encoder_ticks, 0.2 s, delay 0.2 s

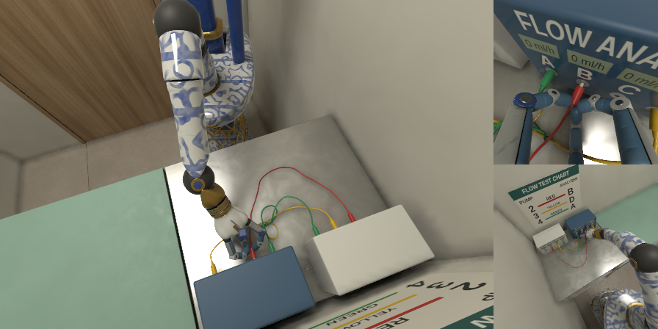R joints -16 41 -9 95 92 26 9, 694 201 41, 57 47 -67, 31 -88 -35, 6, tips 0 -15 134, 3 9 132, -8 5 131. Torso joints 503. Base. Camera 761 218 731, -43 -4 -90, 0 100 -4
1865,2512,1945,3130,3091,2346,2156,6,0,-15,134,3,9,132,-8,5,131,503,0,0,2048

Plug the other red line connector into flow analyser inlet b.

1881,2500,1971,3178,3313,2333,1930,0,0,0,124,-7,-4,119,7,-4,119,503,0,0,2048
